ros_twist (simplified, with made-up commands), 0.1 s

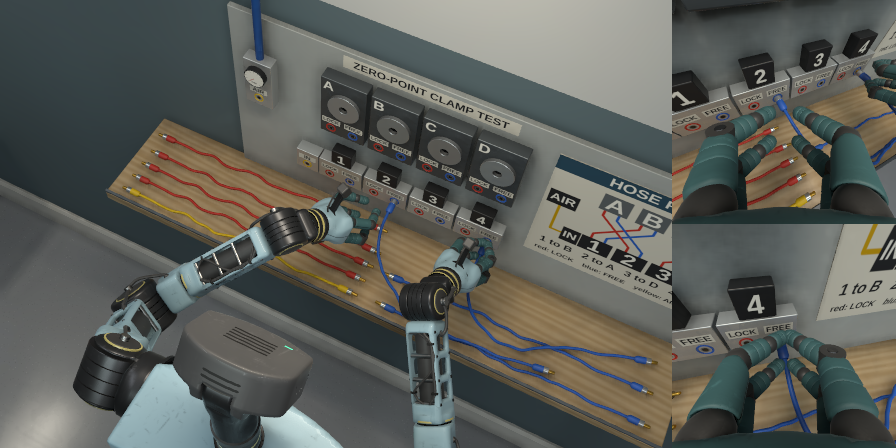R 638 -170 143, 88 -20 -43, -21 -98 0, 0, tips 19 -2 131, 19 6 133, -19 11 133, -19 -6 132. L 596 56 175, 76 -37 -53, -43 -90 0, 16, tips 19 17 131, 19 -16 131, -19 -16 131, -19 17 131. Base. Camera -235 -261 1559, 48 22 -85, 44 -90 2

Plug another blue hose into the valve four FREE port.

right_twist: {linear: {x: 0.023, y: -0.001, z: 0.001}, angular: {x: 0.00, y: 0.00, z: 0.00}}
right_gripper: {position: 0.000}
right_thumb: {thumb_x: 0.000, thumb_y: 0.000, thumb_z: 0.000}
right_index: {index_x: 0.000, index_y: 0.000, index_z: 0.000}
right_middle: {middle_x: 0.000, middle_y: 0.000, middle_z: 0.000}
right_ring: {ring_x: 0.000, ring_y: 0.000, ring_z: 0.000}
left_twist: {linear: {x: 0.000, y: 0.000, z: 0.000}, angular: {x: 0.00, y: 0.00, z: 0.00}}
left_gripper: {position: 0.017}
left_thumb: {thumb_x: 0.000, thumb_y: 0.000, thumb_z: 0.000}
left_index: {index_x: 0.000, index_y: 0.000, index_z: 0.000}
left_middle: {middle_x: 0.000, middle_y: 0.000, middle_z: 0.000}
left_ring: {ring_x: 0.000, ring_y: 0.000, ring_z: 0.000}
cmd_vel: {linear: {x: 0.000, y: 0.000}, angular: {z: 0.00}}
